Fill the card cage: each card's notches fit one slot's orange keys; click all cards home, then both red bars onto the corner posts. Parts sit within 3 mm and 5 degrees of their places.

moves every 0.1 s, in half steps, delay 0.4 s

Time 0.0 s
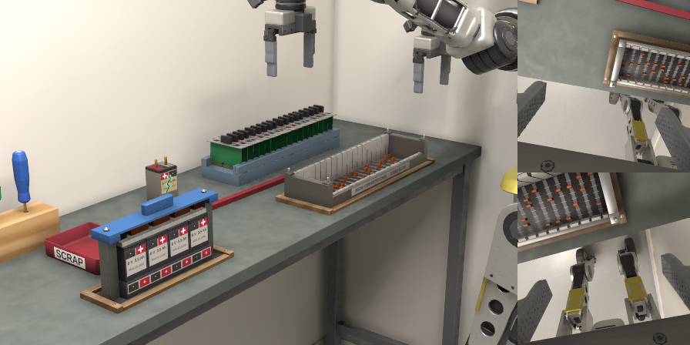C519 R606619769500600500567500574110e658519790 L517593701500600500567500575110e555538639

hold
B500500502
B500500507
B501500515
B501500523
B501500530
L499500497 B501500537
B502500544
R498500499 B502500550
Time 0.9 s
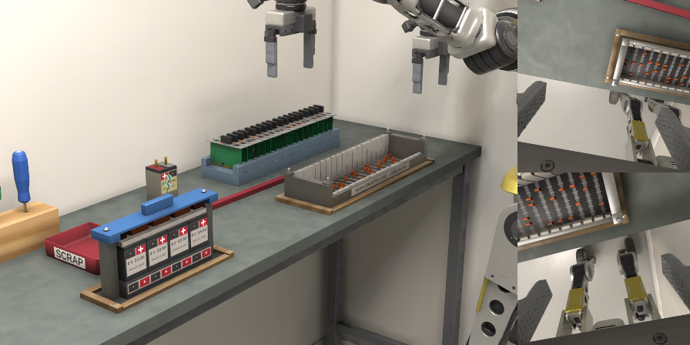C519 R605619768500600500566500575110e656519790 L517593698500600500565500576110e556538637

B502500556
L501500498 B502500562
B503500567
B503500571
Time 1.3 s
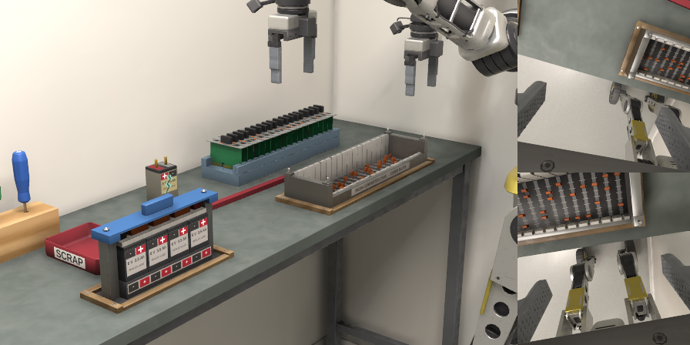C519 R598619762500600500557500582110e646519790 L517593683500600500557500582110e563538627

B503500575
B503501579
R501500498 B503501581
B503500583
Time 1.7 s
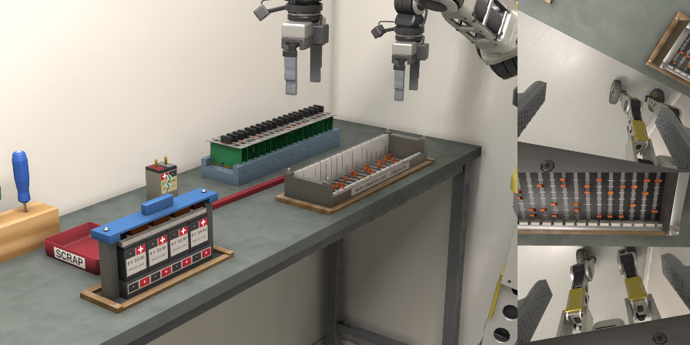C519 R587619751500600500541500591110e629519787 L523593658500600500541500591110e577538611

B503500585
B503500586
L501500498 B503500585
B503500584
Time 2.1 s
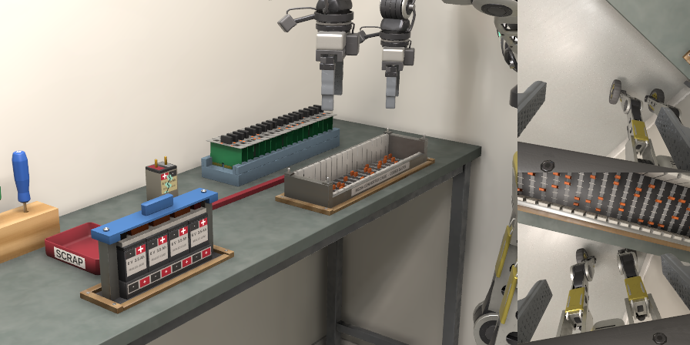C519 R576619734500600500519500598110e609519778 L535593629500600500519500598110e599538595

B503501583
B503501582
B503500579
B503500576
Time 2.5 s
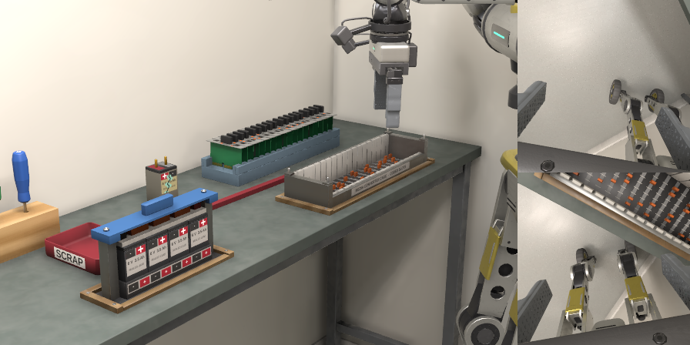C519 R569619713500600500494500600110e590519764 L556593601500600500493500600110e627538585

B503500571
L499500502 B503500567
B502500562
B502500556
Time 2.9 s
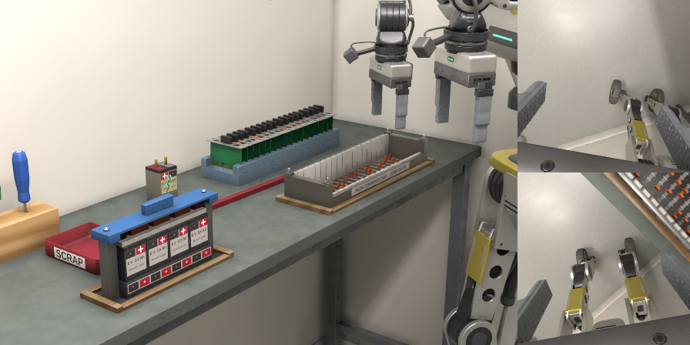C519 R568619691500600500470500595110e576519747 L583593579500600500469500595110e655538581

B502500550
B502500544
L497500501 B501500538
R499500502 B501500530
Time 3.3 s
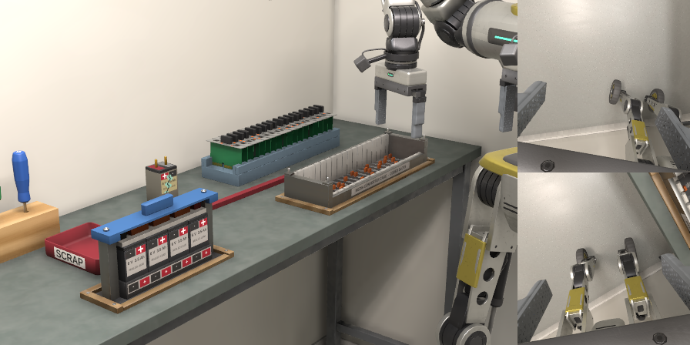C519 R571619674500600500451500587110e568519730 L608593567500600500451500587110e678538583

B501500523
B501500515
L498500499 B500500508
B504500502
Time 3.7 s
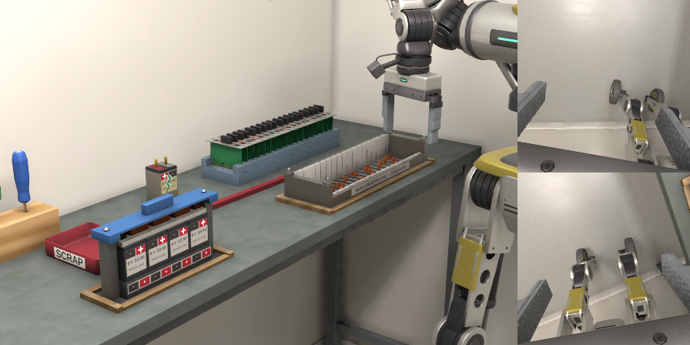C519 R575619663500600500440500580110e564519718 L626593562500600500440500580110e693538588

B513500500
B527500500
B540500500
B551500500
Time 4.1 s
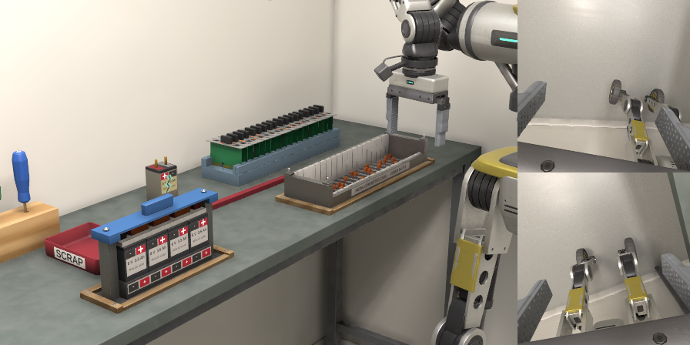C519 R577619659500600500436500577110e563519713 L632593561500600500436500577110e698538590

L497502498 B559500500
B563500500
B563500500
B561500501
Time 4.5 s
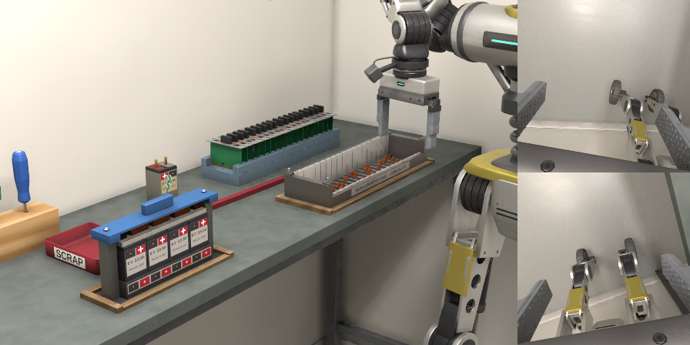C519 R569619653500600500436500577110e555519707 L625593555500600500436500577110e691538583

B556500501
B547500500
B536500500
R502498504 B524500500
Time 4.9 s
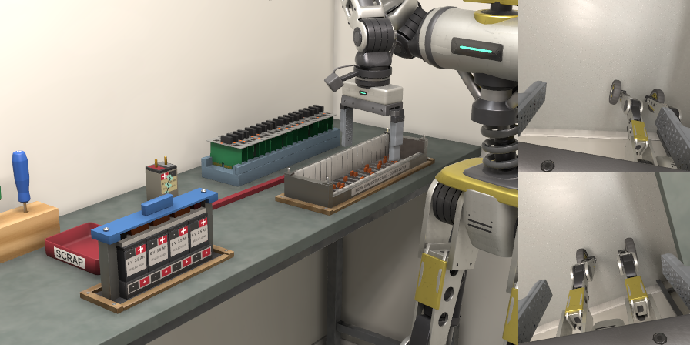C519 R549619636500600500436500577110e535519690 L604593538500600500436500577110e670538567

B510500500
B501500496
B498500488
B500500478
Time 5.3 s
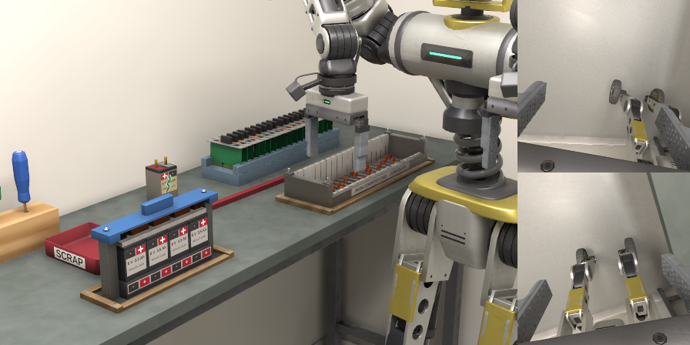C519 R533619622500600500436500577110e519519677 L588594524500600500436500576110e655538553

L496500499 B501500469
B501500460
L499500502 B500500452
B500500444
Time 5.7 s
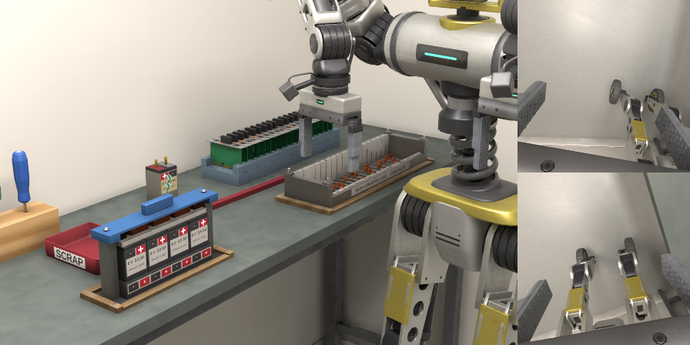C519 R531619622500600500437500578110e518519677 L585593523500600500437500577110e651538551

R499500502 B500500438
L497500501 B500500432
B500500427
B500500422
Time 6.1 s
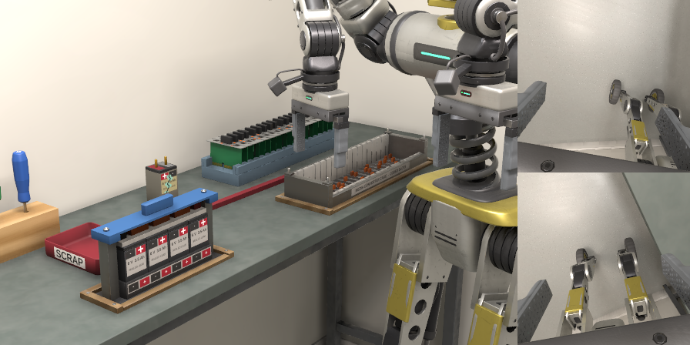C519 R526619631500600500446500584110e520519686 L569593526500600500446500584110e638538547

B500500419
B500500418
L500500500 B500500418
B500500418
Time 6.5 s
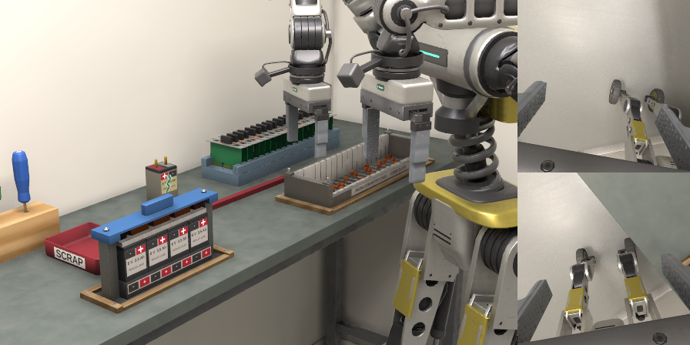C519 R521619647500600500464500593110e526519703 L542593537500600500464500593110e614538543

B500500419
B500500422
B500500426
B500500430
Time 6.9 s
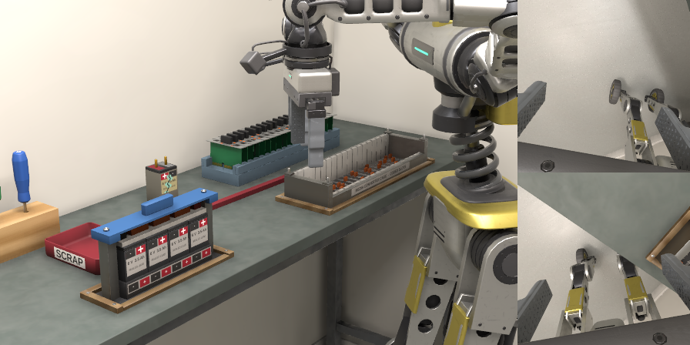C519 R520619668500600500488500599110e538519721 L513593556500600500487500599110e584537544

B500500436
B500500443
B500500450
L501500498 B500500458
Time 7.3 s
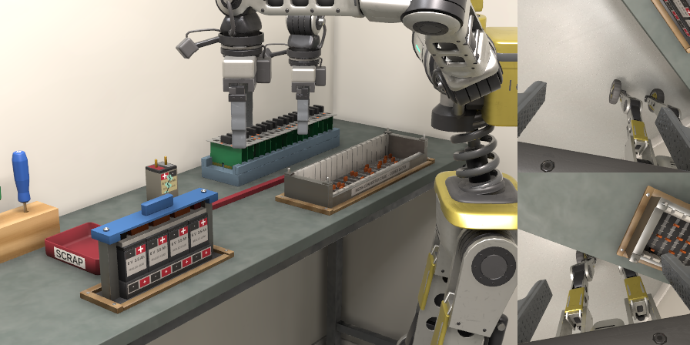C519 R524619688500600500511500599110e553519735 L491593580500600500510500599110e557537552

B500500467
B500500476
R499500497 L499500497 B500500485
L501500496
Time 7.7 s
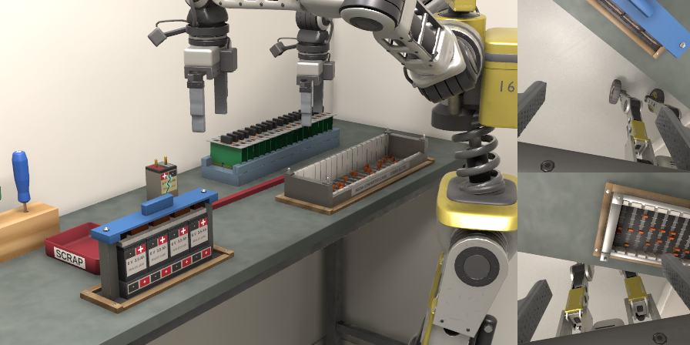C519 R529619702500600500528500596110e567519743 L478593602500600500528500596110e539537563

hold
hold
hold
hold
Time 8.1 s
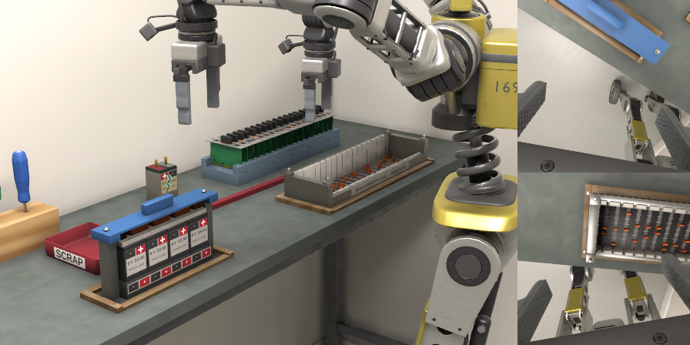C519 R532619708500600500536500593110e573519746 L474593612500600500535500594110e531538568

R500502500 L500502500
R500512500e500512500 L500512500e500512500
R500528500e500528500 L500528500e500528500
R500544500e498542499 L500544500e500542500
R500550500e496546499 L500550500e500546500
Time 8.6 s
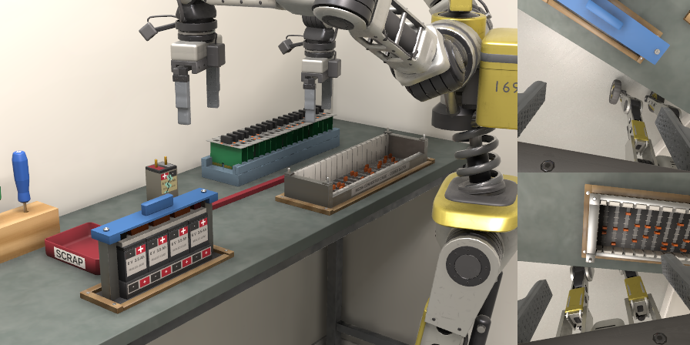C519 R532619708500600500536500593110e573519746 L474593611500600500535500594110e531538568

R500548500e497546501 L500550500e498544499
R500540500e502540501 L500540500e500542500
R500526500e506532502 L500524500e502534501
R500508500
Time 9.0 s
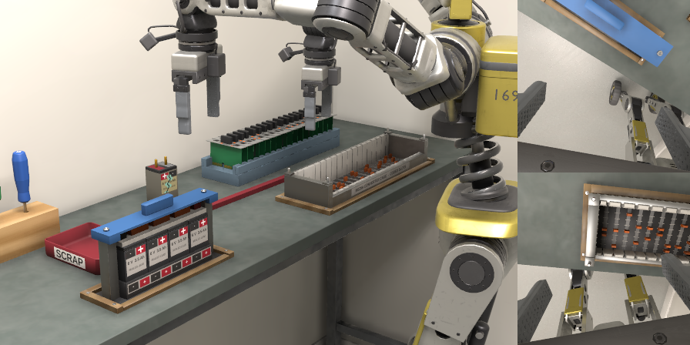C519 R532625708500600500536500593110e573524746 L474599611500600500535500594110e531543567

hold
L500500500
hold
hold
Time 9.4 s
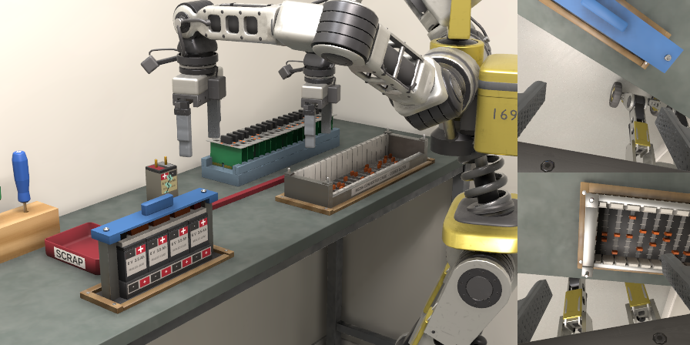C519 R532634708500600500536500593110e573533746 L474608611500600500535500594110e531552567

R483502515500514500460e494510513
R465502532500532500460e489524528
R445502548500552500460e484540547
R435502556500568500479e480554556
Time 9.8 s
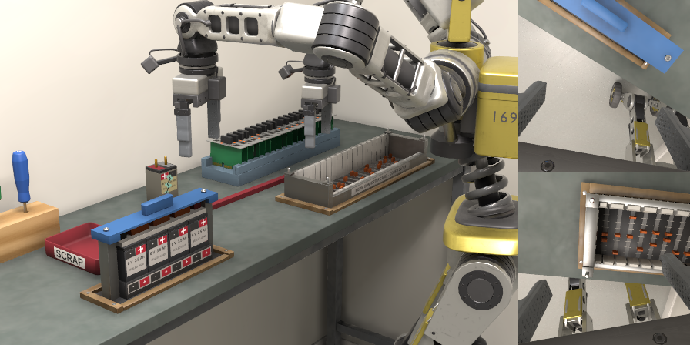C519 R532633708500600500536500593110e573533746 L474607611500600500535500594110e531552567

R433504559500576500500e478560555
R434506557500580500500e480562549
R438504555502580501500e482564543
R439504553502580501500e483554530
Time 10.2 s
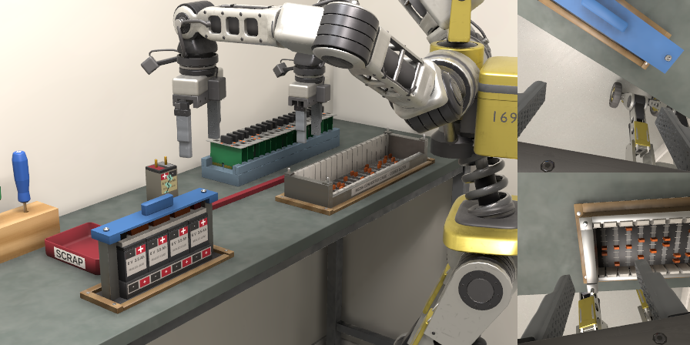C519 R526634713500600500555500584062e571537752 L474608611500600500535500594110e531552567

R439504553500580500500e481548519
R439504553500580500500e480536506
R438506555502580501500
R435506556501580503500e472534491
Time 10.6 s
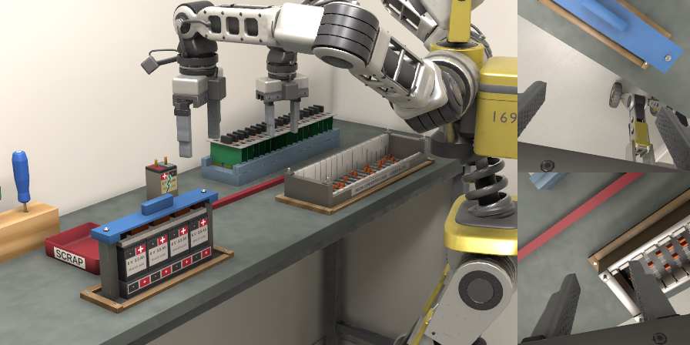C519 R512634726500600500592500540050e566551762 L474608611500600500535500594110e531552567

R432506556501576503500e470540488
R433506559500566500500
R440504552500544500500
R451502542502522501500
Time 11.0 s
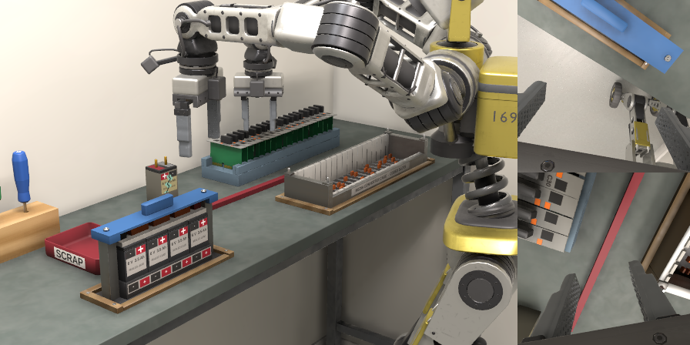C519 R499635737501600500598499481050e562559764 L474607611500600500535500594110e531552567

R464502529
R476502518
R489502510
hold
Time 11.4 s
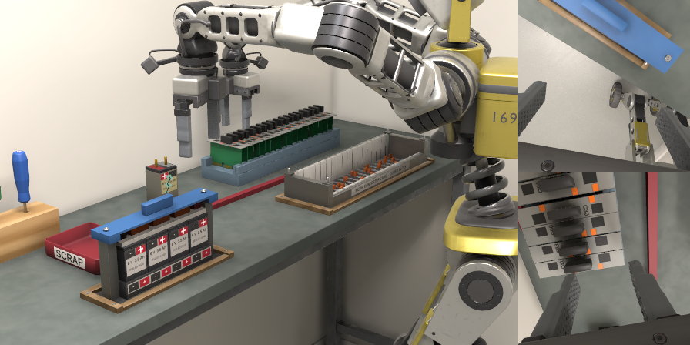C519 R485637749501600500579499439050e555568760 L474607611500600500535500594110e531552567

hold
hold
R501516498
R503532495
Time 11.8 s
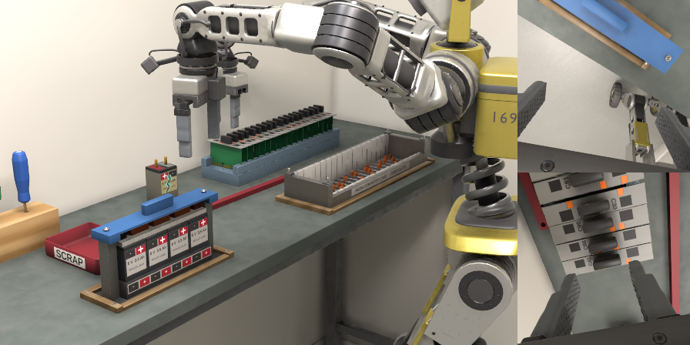C519 R480637754500600500577500436050e551572756 L474607611500600500535500594110e531552567

R503540495
R501536496
R501530498
R500520500
R500510500
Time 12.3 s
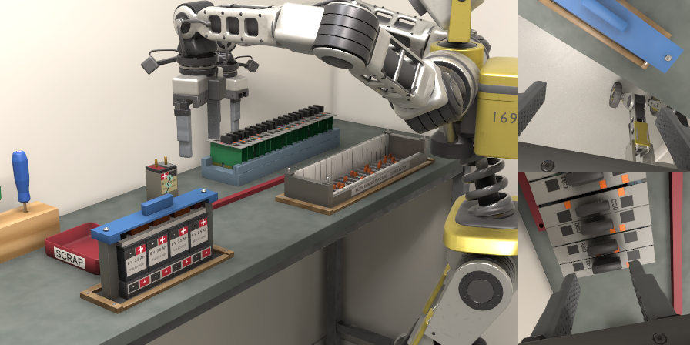C519 R480640753500600501577500437050e551573756 L474607611500600500535500594110e531552567

hold
hold
R500500500499500502460
R500500500499500502460
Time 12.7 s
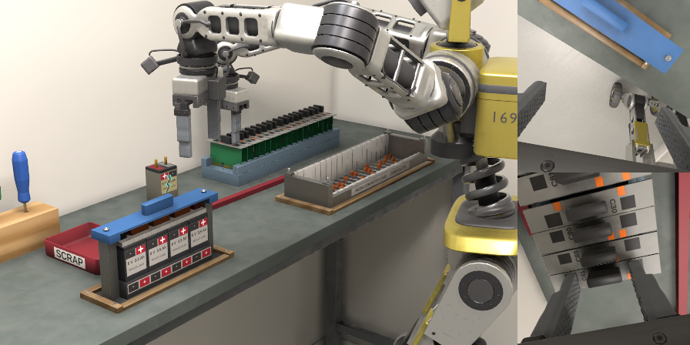C519 R480647753500600500577500437050e550576757 L474607611500600500535500594110e531552567

R500498500500500500468
hold
R500494500
R500472500
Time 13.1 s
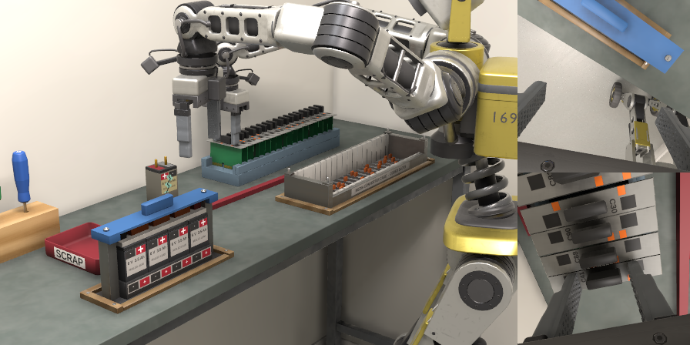C519 R480647753500600500577500437033e550576757 L474607611500600500535500594110e531552567

R505444496
R520422484
R537416472
R559426457e545426522
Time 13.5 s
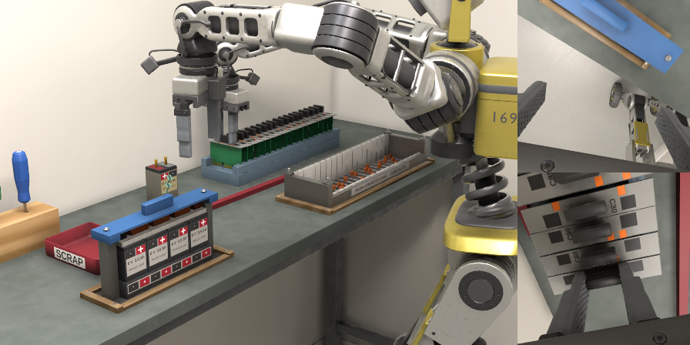C519 R480647753500600500577500437031e551576757 L474607611500600500535500594110e531552567

R576446449e553430525
R590470449501502496500e556442527
R597488453
R602498457502500497500
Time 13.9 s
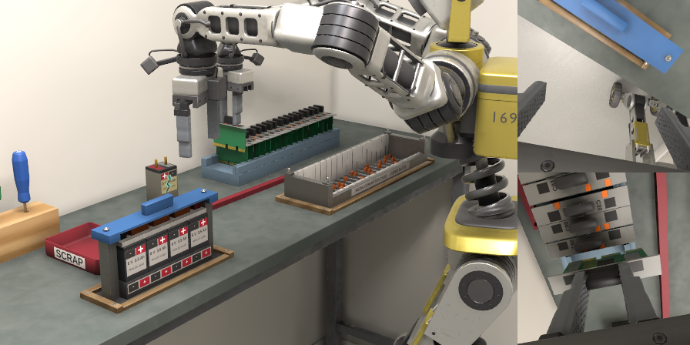C519 R484632750499600500577501437031e555566759 L474608611500600500535500594110e531552567

R604502458
R604504458502500497500e550470516
R601506458e544472509
R598506459502500497500e541476507
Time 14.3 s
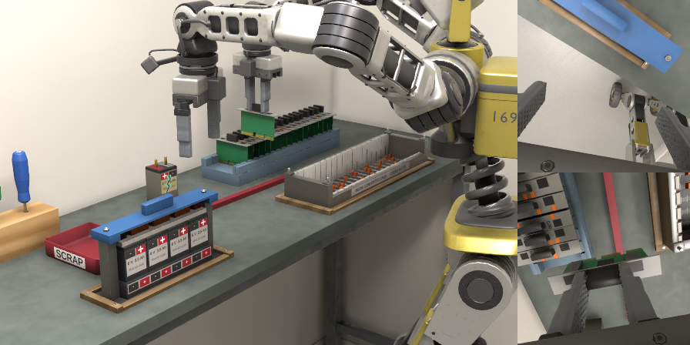C519 R502624739501600501577500436031e567553765 L474607611500600500535500594110e531552567

R592508462e534480506
R575516470
R555526478
R532530487
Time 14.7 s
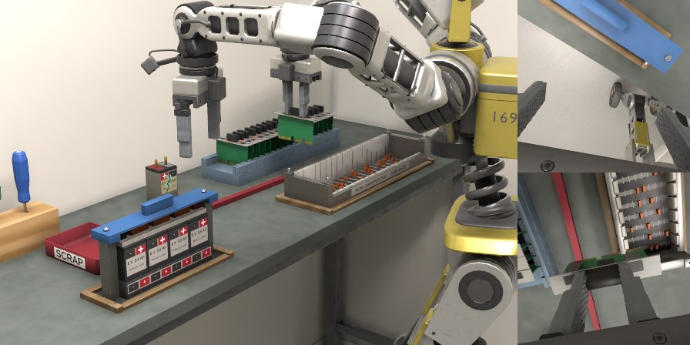C519 R524625730502600503577501436031e578547769 L474608611500600500535500594110e531552567

R513524494
R504514498
hold
hold
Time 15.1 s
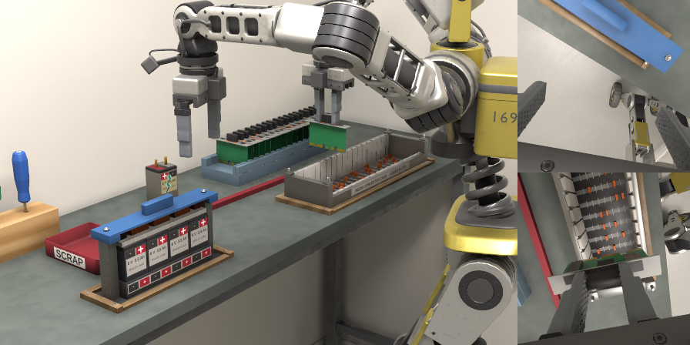C519 R540628724502600504577501436031e583544770 L474607611500600500535500594110e531552567

hold
R497522498e483514501
R496542495e471530505
R498544496503500499500e471528505
